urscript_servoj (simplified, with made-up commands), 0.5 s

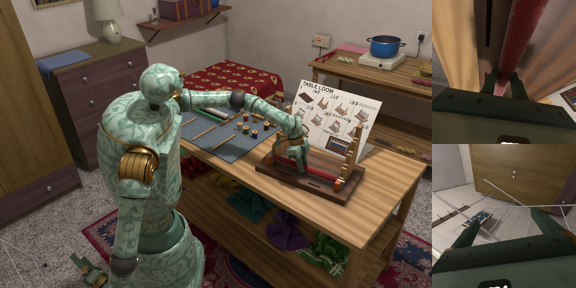R joints 4 35 -111 50 -79 104 -146, -229 -271 668, -80 45 40, -14 51 -85, 110. L joints 96 22 -91 65 103 -76 34, 690 121 849, 30 -18 -94, 52 85 0, 29. Torso joints 228. Base. Camera 496 -1043 1767, -13 82 -56, 99 11 -7
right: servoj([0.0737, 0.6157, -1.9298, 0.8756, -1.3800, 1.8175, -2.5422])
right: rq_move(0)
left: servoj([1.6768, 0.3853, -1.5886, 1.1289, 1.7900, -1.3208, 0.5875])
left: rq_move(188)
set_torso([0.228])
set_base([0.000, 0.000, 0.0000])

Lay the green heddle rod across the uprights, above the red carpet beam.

left: servoj([1.6948, 0.3900, -1.5843, 1.1425, 1.8053, -1.3436, 0.6020])
left: rq_move(157)
set_base([0.000, 0.000, -0.0004])
